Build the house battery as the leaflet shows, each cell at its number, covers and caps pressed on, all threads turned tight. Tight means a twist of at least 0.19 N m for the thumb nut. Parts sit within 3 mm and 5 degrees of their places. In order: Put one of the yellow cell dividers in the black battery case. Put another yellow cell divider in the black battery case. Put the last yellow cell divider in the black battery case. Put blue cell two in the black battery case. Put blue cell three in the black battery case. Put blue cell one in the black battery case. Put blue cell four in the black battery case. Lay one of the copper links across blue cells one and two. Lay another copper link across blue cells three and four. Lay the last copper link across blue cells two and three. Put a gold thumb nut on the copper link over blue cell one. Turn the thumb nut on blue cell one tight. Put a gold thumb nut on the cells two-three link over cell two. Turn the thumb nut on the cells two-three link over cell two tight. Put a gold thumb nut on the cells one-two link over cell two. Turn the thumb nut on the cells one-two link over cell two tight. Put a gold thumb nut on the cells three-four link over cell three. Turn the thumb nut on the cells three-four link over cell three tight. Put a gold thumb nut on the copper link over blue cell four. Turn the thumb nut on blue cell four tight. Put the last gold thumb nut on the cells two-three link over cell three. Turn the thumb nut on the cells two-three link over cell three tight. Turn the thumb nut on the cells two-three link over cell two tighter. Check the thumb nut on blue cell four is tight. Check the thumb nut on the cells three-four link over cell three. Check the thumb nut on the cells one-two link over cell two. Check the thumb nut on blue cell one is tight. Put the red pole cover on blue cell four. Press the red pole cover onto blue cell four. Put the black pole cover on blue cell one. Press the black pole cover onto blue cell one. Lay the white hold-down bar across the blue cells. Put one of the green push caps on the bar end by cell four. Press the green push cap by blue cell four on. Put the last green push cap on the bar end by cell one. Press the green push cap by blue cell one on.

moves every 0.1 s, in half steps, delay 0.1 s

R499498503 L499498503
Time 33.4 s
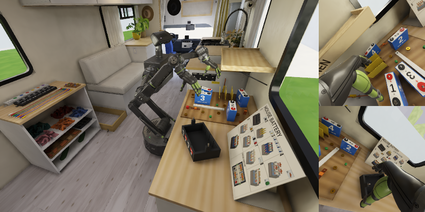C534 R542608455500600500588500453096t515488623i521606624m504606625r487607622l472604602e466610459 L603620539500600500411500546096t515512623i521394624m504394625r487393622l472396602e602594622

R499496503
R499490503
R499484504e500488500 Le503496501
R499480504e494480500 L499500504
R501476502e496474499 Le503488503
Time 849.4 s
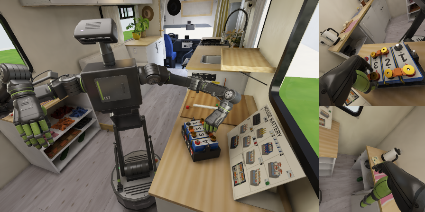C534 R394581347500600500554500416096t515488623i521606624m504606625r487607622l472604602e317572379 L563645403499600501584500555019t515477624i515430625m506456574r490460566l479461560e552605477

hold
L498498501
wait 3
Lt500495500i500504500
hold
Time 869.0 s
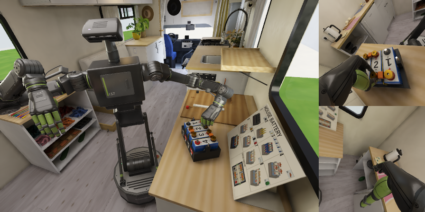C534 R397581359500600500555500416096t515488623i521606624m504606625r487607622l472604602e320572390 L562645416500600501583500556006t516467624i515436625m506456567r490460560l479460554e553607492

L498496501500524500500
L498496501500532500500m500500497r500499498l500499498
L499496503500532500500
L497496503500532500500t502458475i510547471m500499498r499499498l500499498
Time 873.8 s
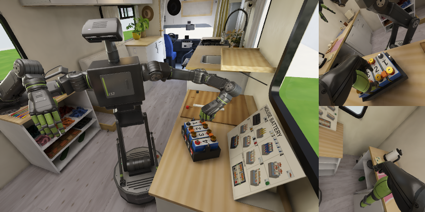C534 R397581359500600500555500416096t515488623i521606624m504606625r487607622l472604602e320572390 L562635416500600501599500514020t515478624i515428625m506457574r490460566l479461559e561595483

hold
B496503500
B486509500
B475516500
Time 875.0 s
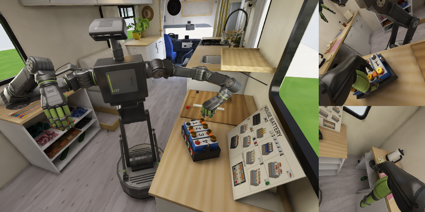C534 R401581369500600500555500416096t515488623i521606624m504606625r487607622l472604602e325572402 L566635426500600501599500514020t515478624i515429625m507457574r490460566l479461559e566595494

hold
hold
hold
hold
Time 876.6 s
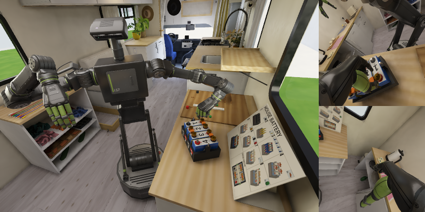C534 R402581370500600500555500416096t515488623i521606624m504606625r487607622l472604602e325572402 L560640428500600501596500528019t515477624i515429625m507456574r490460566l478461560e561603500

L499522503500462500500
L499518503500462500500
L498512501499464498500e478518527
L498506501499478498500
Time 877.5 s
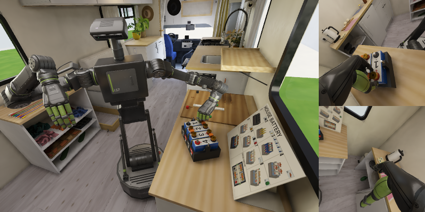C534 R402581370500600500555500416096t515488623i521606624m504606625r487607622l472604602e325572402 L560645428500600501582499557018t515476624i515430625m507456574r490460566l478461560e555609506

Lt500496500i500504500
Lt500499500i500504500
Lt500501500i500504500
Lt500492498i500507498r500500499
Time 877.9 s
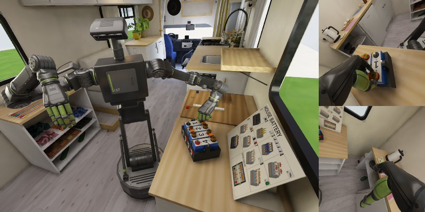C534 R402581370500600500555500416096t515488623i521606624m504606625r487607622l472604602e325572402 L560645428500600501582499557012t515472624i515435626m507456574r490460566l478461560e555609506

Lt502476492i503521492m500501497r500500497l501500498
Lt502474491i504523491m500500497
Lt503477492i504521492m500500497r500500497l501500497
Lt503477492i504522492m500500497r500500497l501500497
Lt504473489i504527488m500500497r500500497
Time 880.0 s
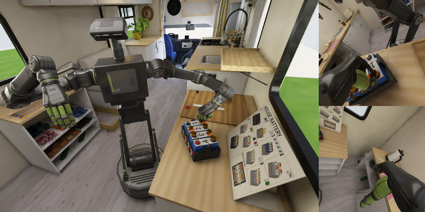C534 R402581370500600500555500416096t515488623i521606624m504606625r487607622l472604602e325572402 L561645428500600500599500515005t517464623i515435625m507455563r490457556l478459551e563601497

L495498510502534499500
L496498512502534499500
L498498511502534499500e518462479
L498498513503532501500e520450478
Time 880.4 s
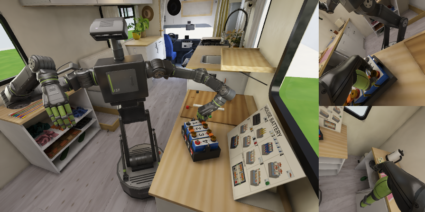C534 R402581370500600500555500416096t515488623i521606624m504606625r487607622l472604602e325572402 L560645427500600499600500491005t518464623i515434625m507455563r490457556l478459551e567595492

L498498505500490500500e495512504
Lt502461477i511548470
hold
hold
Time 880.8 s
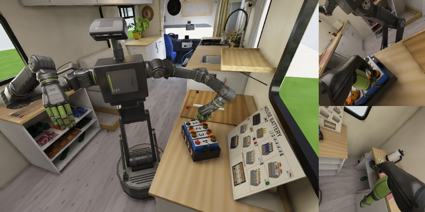C534 R402581370500600500555500416096t515488623i521606624m504606625r487607622l472604602e325572402 L560645427500600499600500493004t517464623i515435625m507455563r490457556l478459551e566596493

hold
L498498501500500500500
hold
hold
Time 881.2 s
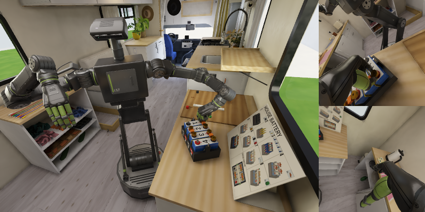C534 R402581370500600500555500416096t515488623i521606624m504606625r487607622l472604602e325572402 L560645427500600499600500493003t517463623i515436624m507455563r490457556l478459551e566596493

hold
L499498503500500500500t502462478
hold
hold
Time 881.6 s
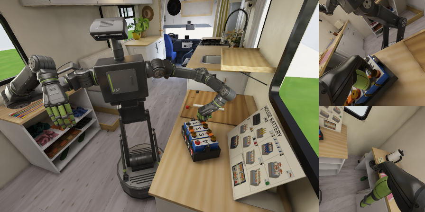C534 R402581370500600500555500416096t515488623i521606624m504606625r487607622l472604602e325572402 L560645426500600499600500494002t516463622i515436624m507455563r490457556l478459551e566596492

hold
L499498503500500500500
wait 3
Lt501467482i509543474
L498496505t500484493i504522492
L497496510501504497500t500501500i500499500
L497496510501506497500t500502500i500497500
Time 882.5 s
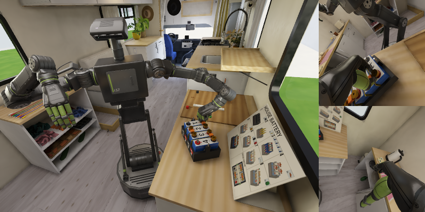C534 R402581370500600500555500416096t515488623i521606624m504606625r487607622l472604602e325572402 L560645427500600499600500493004t516464623i515435624m507455563r490457556l478459551e566596493

Lt500503500i500496500
Lt500511500i500493500m500501504r500501502l500501502
Lt500513501i500492501m500502507r500502506l501502505
Lt499510501m500502507r500502504l500501504
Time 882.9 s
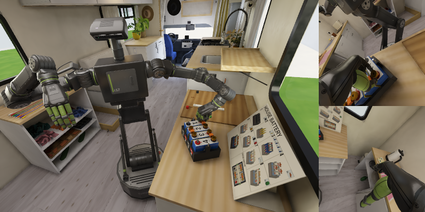C534 R402581370500600500555500416096t515488623i521606624m504606625r487607622l472604602e325572402 L560645427500600499600500492014t516472623i515429625m507456565r490457557l478459552e566596493

Lt499504501i500500501m499500506r500503504
Li500504500m499499505r500502504l500500502
Lt500499500
Lt500499500m500500502
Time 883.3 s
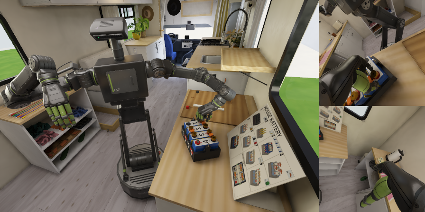C534 R402581370500600500555500416096t515488623i521606624m504606625r487607622l472604602e325572402 L560645427500600499600500492021t515478624i515427625m506456573r490461563l478460557e566596493

Lr500500502l501500502
L499490503
L499480503r500499501
L497462503r500499501l500500501
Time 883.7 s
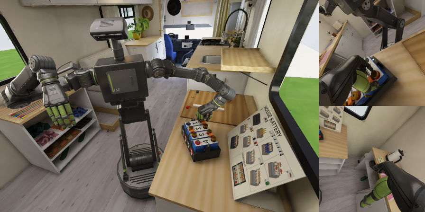C534 R402581370500600500555500416096t515488623i521606624m504606625r487607622l472604602e325572402 L560643427500600499600500492020t515478624i515428625m506457574r490461565l479460558e566596493

L496444501e509470497
L496452501e509468501
Le504482501
L498496501
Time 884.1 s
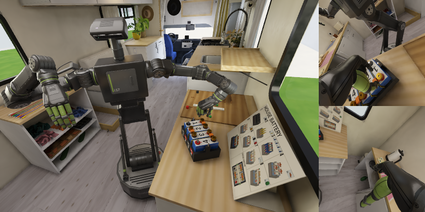C534 R402581370500600500555500416096t515488623i521606624m504606625r487607622l472604602e325572402 L560635427500600499600499492020t515478624i515428625m506457574r490460566l478460559e567592493

hold
L499498503t500503500i500498500
L496500512500492500500
L495506527500484500500i500498500
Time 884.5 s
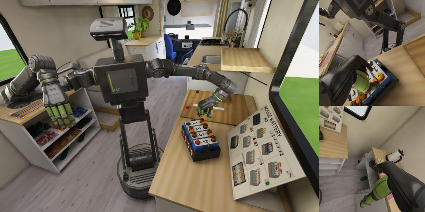C534 R402581370500600500555500416096t515488623i521606624m504606625r487607622l472604602e325572402 L560635428500600499600500492022t515479624i515427625m506457574r490460566l478460559e568591493

L494512543500474500500e472536553
L491514552500466500500e467524567
L491514558502464499500e458528573
L491514558500464500500e450538567
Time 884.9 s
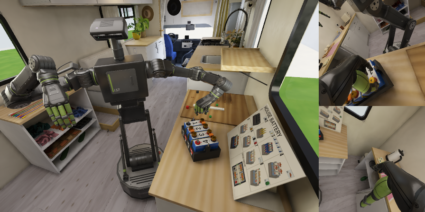C534 R402581370500600500555500416096t515488623i521606624m504606625r487607622l472604602e325572402 L559638437500600499599500514024t515480624i515426625m506457574r490460566l478460559e562598503

L491514558500464500500
L491514557502464499500
L491514557502464499500
L491516557501464502500
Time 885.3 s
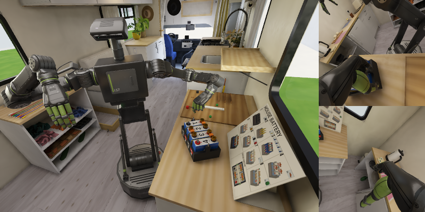C534 R402581370500600500555500416096t515488623i521606624m504606625r487607622l472604602e325572402 L557642452501600500590499544024t515480624i515426625m506457574r490460566l478460559e546609521

L491516557501464502500
L493516556502464499500
L493516556500464500500e423524539
L493514556500464500500
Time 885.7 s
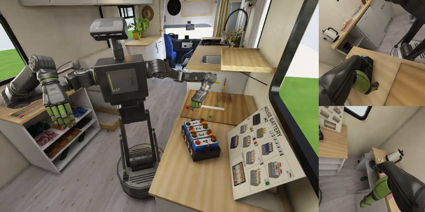C534 R402581371500600500555500416096t515488623i521606624m504606625r487607622l472604602e325572402 L555645463500600501577499564024t515480624i515426625m506457574r490460566l478460559e534612529

L491516557500464500500
L491516557502464499500
L493516556502464499500
L494516555500464500500
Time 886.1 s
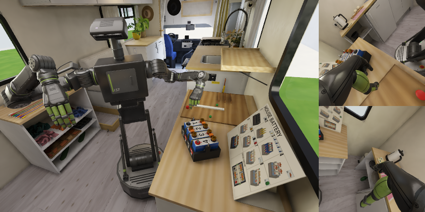C534 R402581371500600500555500416096t515488623i521606624m504606625r487607622l472604602e325572402 L553649477500600501553499585024t515480624i515426625m506457574r490460566l478460559e512616538

L492516554500464500500
L493516556500464500500
L493514556500464500500
L493514556501464502500
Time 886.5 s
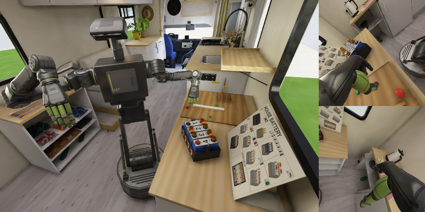C534 R402581371500600500555500416096t515488623i521606624m504606625r487607622l472604602e325572402 L551653490500600501528499596024t515480624i515426625m506457574r490460566l478460559e495616540

L494516555503464501500e438516488
L494516555502464499500e441528477
L494514547500468500500e448520480
L495512538500474500500
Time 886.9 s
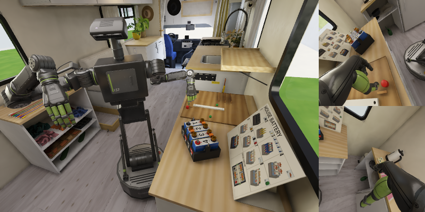C534 R401581371500600500555500416096t515488623i521606624m504606625r487607622l472604602e325572402 L549656502499600501502499600024t515480624i515426625m506457574r490460566l478460559e483620537

L498506524500484500500
L501502508
hold
hold
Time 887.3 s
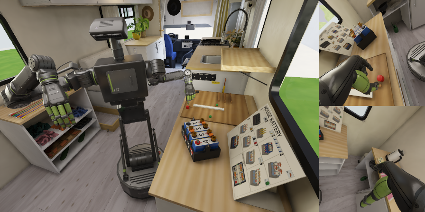C534 R401581371500600500555500416096t515488623i521606624m504606625r487607622l472604602e325572402 L549657505500600501494499600024t515480624i515426625m506457574r490460566l478460559e480620536

hold
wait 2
L503500497
hold
hold
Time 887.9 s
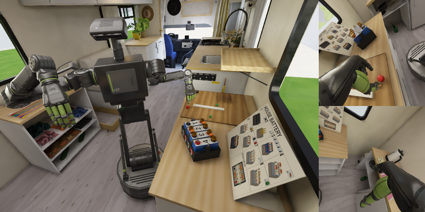C534 R401581371500600500555500416096t515488623i521606624m504606625r487607622l472604602e325572402 L549657505500600501495499600024t515480624i515426625m506457574r490460566l478460559e480620536

hold
L499528498502500499500
L499556498
L501556497
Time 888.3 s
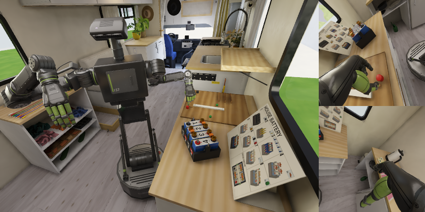C534 R401581371500600500555500416096t515488623i521606624m504606625r487607622l472604602e325572402 L549663505500600502495498600024t515480624i515426625m506457574r490460566l478460559e479622535

L502540499e497504497
L502524499e498490507
L500512500e499488509
L499504498e500492506
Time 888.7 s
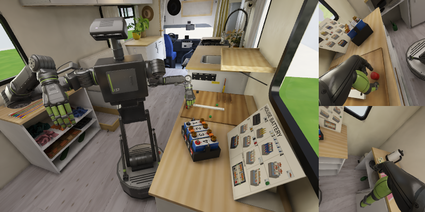C534 R402580371500600500555500416096t515488623i521606624m504606625r487607622l472604602e325572402 L549669505500600502495498600024t515480624i515426625m506457574r490460566l478460559e479622535

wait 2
L502500499
Lt500495500i500505500
hold
Lt500495500i500505500
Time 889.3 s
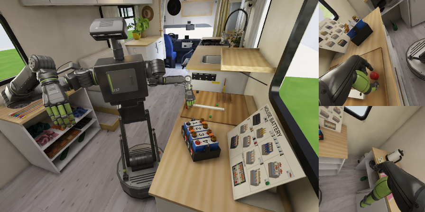C534 R401581371500600500555500416096t515488623i521606624m504606625r487607622l472604602e325572402 L549670505500600502495498600021t515478624i515428626m506457574r490460566l478460559e479621535

Lt500496500i500505500
Lt500496500i500505500
Li500506500
Lt500496500i500506500
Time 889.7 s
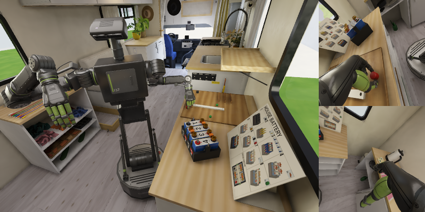C534 R401581371500600500555500416096t515488623i521606624m504606625r487607622l472604602e325572402 L549670505500600502495498600013t515473624i515434626m506457574r490460566l478460559e479621535

Lt500496500i500506500
Lt500496499i500505498
Lt501490497i502510496m500500498r500500498l501500498
Lt502483495i503516494m500500497r500500497
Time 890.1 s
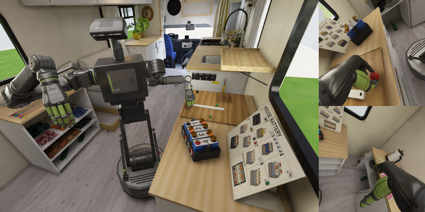C534 R401581371500600500555500416096t515488623i521606624m504606625r487607622l472604602e325572402 L549670505500600502495498600011t515473625i515437626m506457574r490460566l478460559e479621535

Ll501500497
Lt502483495m500500497r500500497
Li502515495m500500497r500500497l500500498
Lm500500497r500500497l500500498
